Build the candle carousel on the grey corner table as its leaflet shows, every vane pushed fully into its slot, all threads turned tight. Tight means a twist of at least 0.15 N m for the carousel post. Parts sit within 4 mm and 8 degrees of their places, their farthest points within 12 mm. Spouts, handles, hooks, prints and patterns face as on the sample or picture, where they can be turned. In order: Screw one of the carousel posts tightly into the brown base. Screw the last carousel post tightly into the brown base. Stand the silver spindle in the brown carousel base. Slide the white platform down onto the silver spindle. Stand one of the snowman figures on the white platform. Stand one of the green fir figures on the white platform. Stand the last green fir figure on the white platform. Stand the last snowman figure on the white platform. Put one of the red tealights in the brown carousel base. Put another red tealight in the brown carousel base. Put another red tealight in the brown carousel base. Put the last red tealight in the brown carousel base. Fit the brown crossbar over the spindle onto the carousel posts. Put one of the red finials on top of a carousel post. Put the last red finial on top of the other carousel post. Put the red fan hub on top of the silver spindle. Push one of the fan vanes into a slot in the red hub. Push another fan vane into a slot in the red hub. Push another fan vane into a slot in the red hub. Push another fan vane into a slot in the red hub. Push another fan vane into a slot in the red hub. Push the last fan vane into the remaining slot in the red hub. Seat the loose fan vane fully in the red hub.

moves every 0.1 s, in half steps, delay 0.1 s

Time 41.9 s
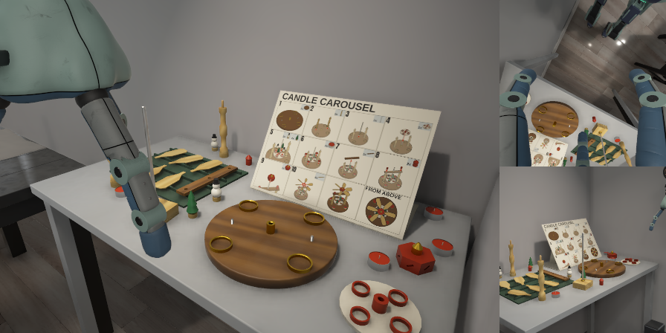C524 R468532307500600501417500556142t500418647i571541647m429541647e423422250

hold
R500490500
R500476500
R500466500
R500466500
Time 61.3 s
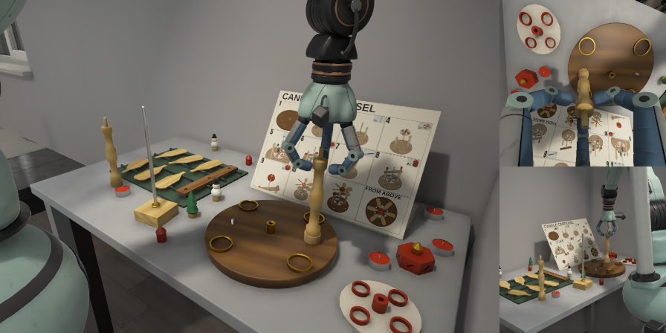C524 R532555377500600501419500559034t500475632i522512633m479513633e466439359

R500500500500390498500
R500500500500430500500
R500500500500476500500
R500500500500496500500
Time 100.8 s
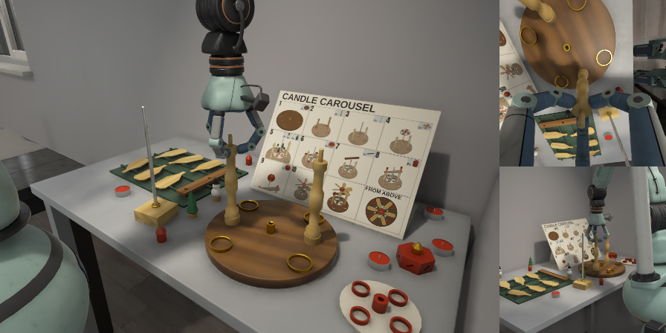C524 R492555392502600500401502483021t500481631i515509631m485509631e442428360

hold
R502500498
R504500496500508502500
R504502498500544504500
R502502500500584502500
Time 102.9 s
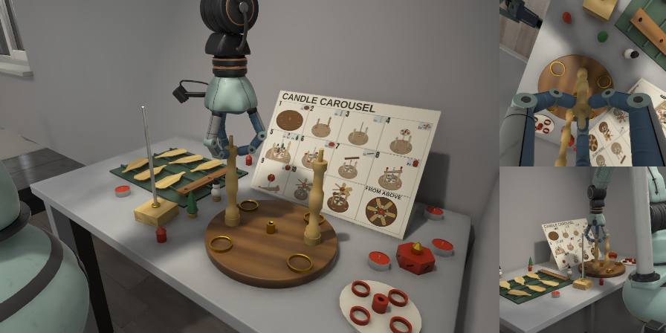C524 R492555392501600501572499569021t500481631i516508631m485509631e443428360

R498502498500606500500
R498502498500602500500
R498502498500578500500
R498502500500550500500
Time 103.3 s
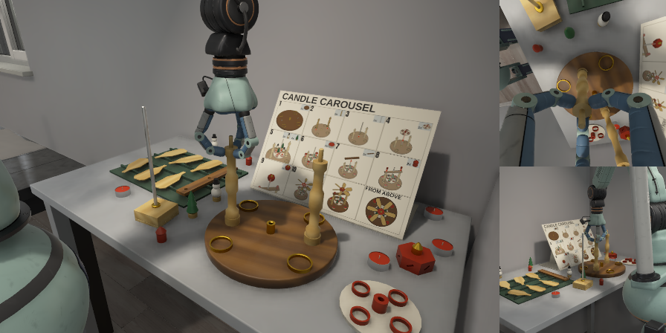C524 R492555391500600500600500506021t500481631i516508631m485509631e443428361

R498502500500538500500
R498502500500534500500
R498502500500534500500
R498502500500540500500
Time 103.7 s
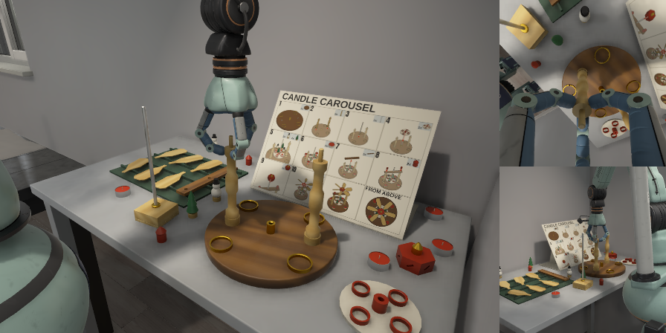C524 R492555391500600500597500478021t500481631i516509631m485509631e443428361

R498502500500566500500
R498502500500592500500
R498502500500604500500
R498502500500606500500
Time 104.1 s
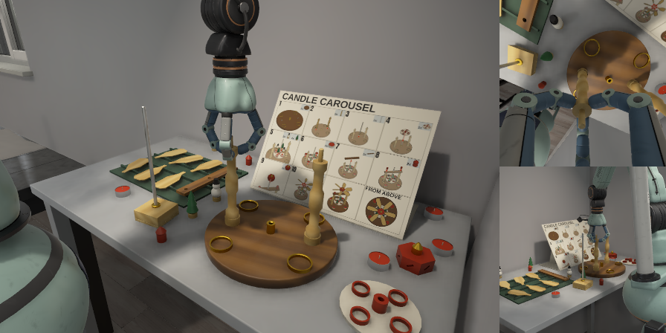C524 R492555391500600500567500426021t500481631i516509631m485509631e443428360

R498502500500608500500
R500502502500608500500
R500502502500606500500
R500500502500608500500
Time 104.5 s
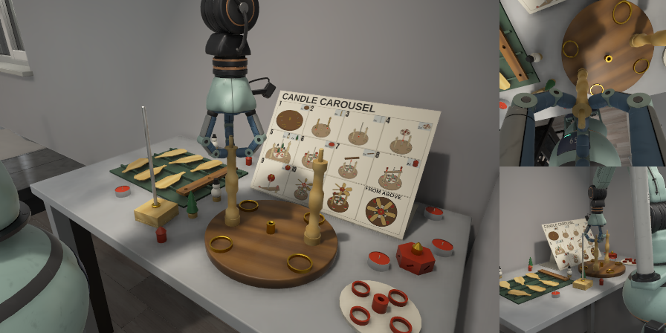C524 R492555391500600501492501400021t500481631i515508631m485509631e443428360

R500502502500608500500
R500502502500600500500
R500502502500564500500
R502502500498520500500
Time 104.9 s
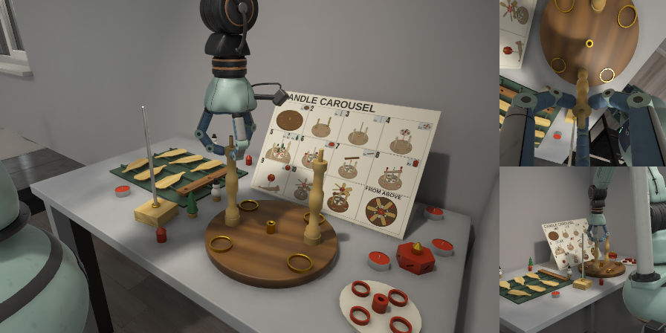C524 R492555391500600501432501427021t500481631i516508631m485509631e443428360

hold
R502500502500500500500
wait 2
Rt500504498i492496495m507494494
R502502500500490500500t500501499i497499498m503498498
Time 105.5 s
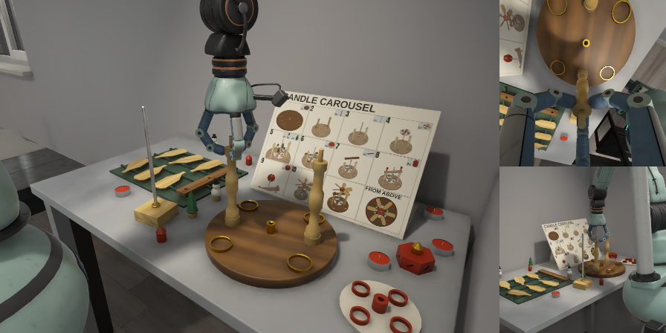C524 R492555391500600501431501428021t500481631i515509631m485509631e443428360

R502502500500450500500t500499500i501500500m499500500
R500502502500406500500t500497500i503501500m498502500
R500502502500384500500t500496500i504501500m497502500
R502500500500380500500m498502500
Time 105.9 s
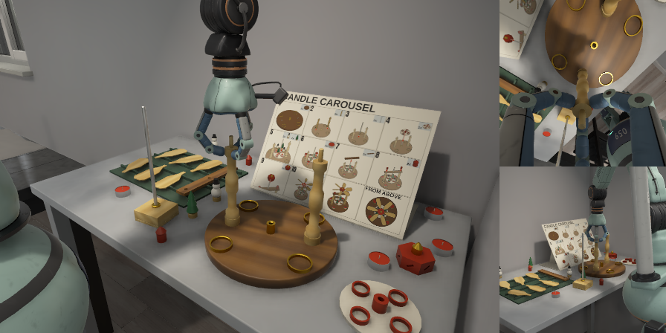C524 R492555392500600501471501404025t500479631i517510631m483510631e443428361

R502500500500380500500
R500500500500380500500t500499501i502501501m498501501
R500500500500384500500m498501501
R500500500500380500500i502502501
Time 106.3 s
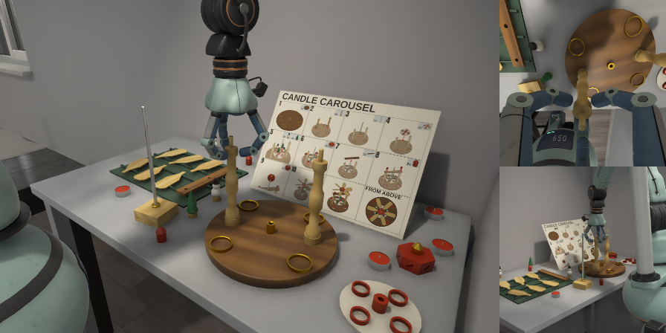C524 R492555392500600501556500417030t500476632i520511631m480511631e443428361

R500500500500382500500i501501501
R500500500500382500500i501501501m499501501
R500500500500382500500
R500500500500382500500
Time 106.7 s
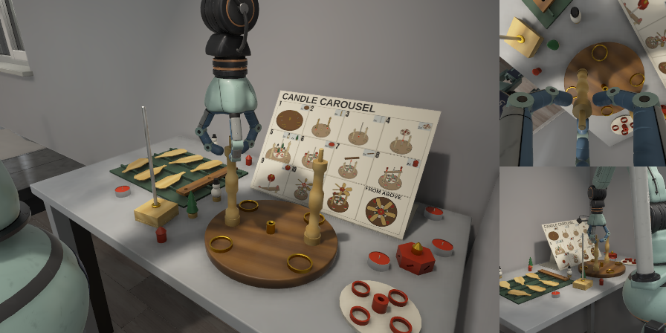C524 R492555392500600500600500492033t500476632i521512632m479512632e443428361

R500500500500382500500
R500500500500384500500
R500500500500382500500
R500500500500382500500
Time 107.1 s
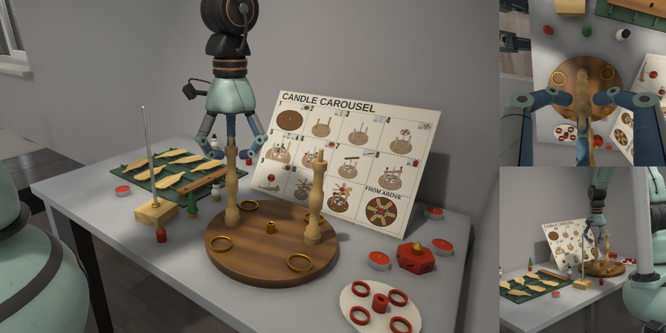C524 R492555392500600501570499571033t500476632i521512632m479512633e443428361

R500500500500380500500
R500500500500382500500
R500500500500382500500
R500500500500382498500
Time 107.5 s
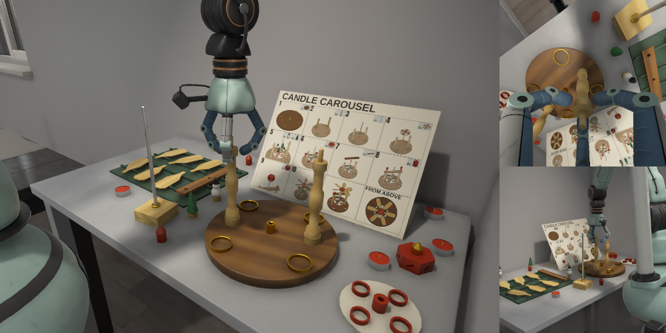C524 R492555392500600501488499599033t500476632i521512632m479512633e443428361

R500500500500382498500
R500500500498380500500
R500500500498382500500
R500500500500382500500
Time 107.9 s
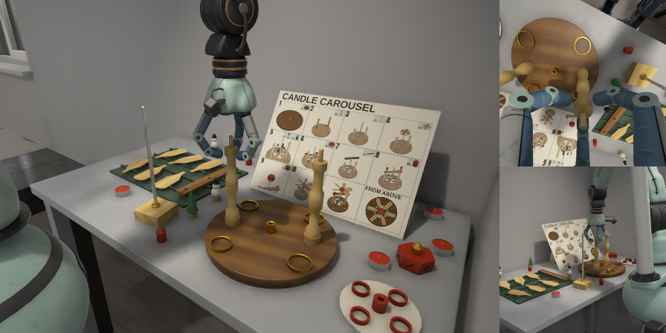C524 R492555392500600500415500553033t500476632i521512632m479512633e443428361

R500500500500382500500
R500500500500390500500
R500500500500432500500
R500500500500476500500
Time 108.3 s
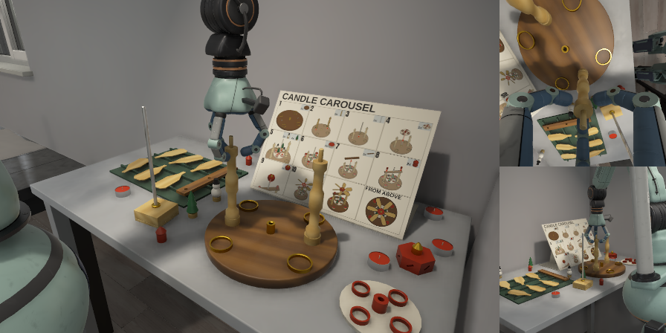C524 R492555392500600500403500474033t500476632i521512632m479512633e443428361

hold
hold
Rt500505500i496498500m504497500
hold
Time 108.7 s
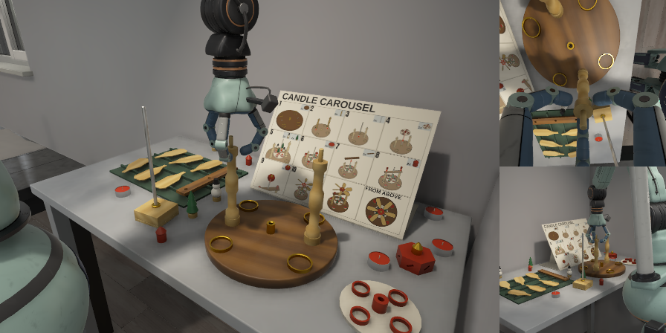C524 R492555392500600500405500470032t500476632i521512632m479512633e443428361

Ri496498500m504497500
R500500500500508500500t500503501i496498500m505498500
R500500500500546500500i496498500m505498500
R500500500500586500500t500498500i499500500m501500500
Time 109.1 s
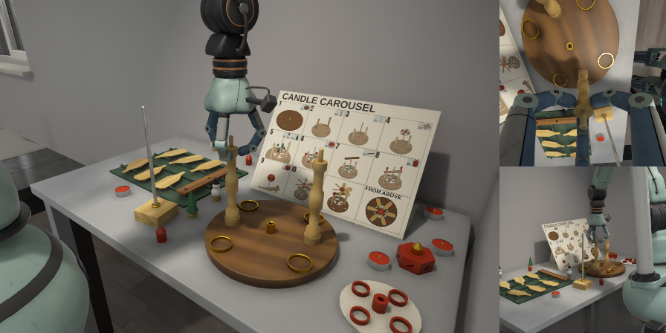C524 R492555392500600500401500484023t500481633i517510633m484510633e443428361

R500500500500606500500t500500498i497498497m503497497
R500500500500610500500t500503496i494497495m505495495
R500500500500610500500t500506497i492496495m508494494
R502500500500608500500t500505498
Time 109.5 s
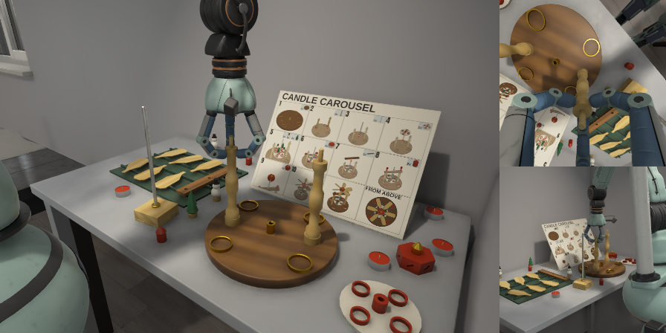C524 R492555392500600500421500561021t500481631i516509632m485510632e443428361

R502500500500610500500
R500500498500612500500
R500500498500610500500
R500500500500610500500
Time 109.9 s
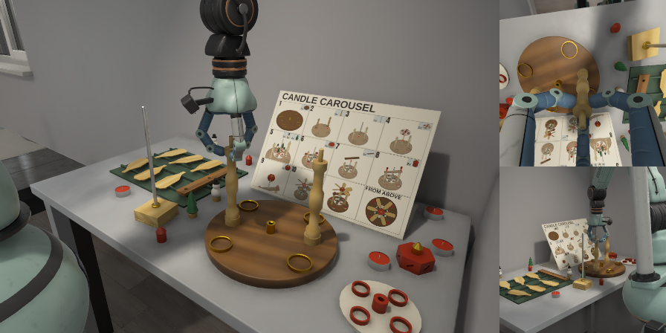C524 R492555392500600500491500600021t500481631i516509632m485510632e443428361

R500500500500610500500
R500500500502610500500
R500500500502610500500
R500500500500612500500
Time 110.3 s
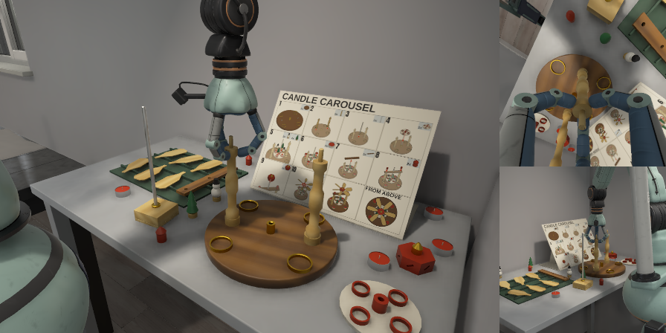C524 R492555392500600501567499574021t500481632i516509632m485510632e443428361

R500500500500610500500
R500500500500610500500
R500500500500612500500
R500500500500612500500
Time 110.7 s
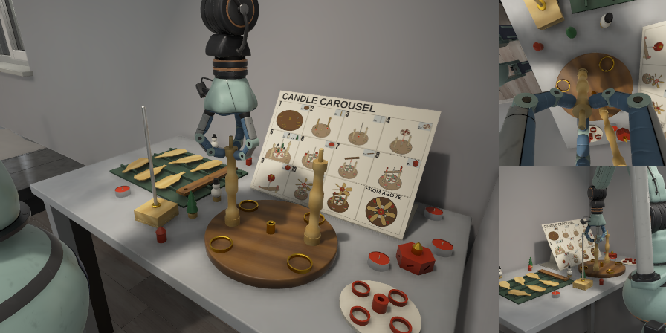C524 R492556392500600500600500501021t500481632i516509632m485510632e444429361

R500500500500612500500
R500500500500612500500
R500500500500610498500
R500500500500610498500
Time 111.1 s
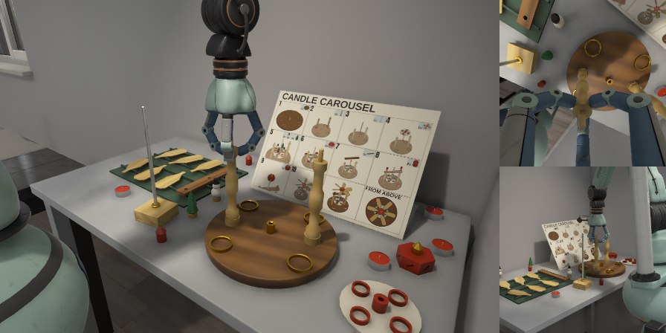C524 R492556391500600500568500426021t500481632i516509632m485510632e444428361

R500500502500610500500
R500500502500610500500
R500500500500612500500
R500500500500612500500
